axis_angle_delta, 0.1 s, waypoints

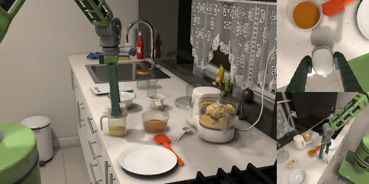R 435 -466 117, -2 -7 -100, -97 25 0, 63. Camera -768 -214 580, 91 -26 -31, -28 -96 0

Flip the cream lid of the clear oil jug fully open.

position: 0.0 0.0 0.0; rotation: -0.59 0.63 0.50 0.2; gripper: 5.4
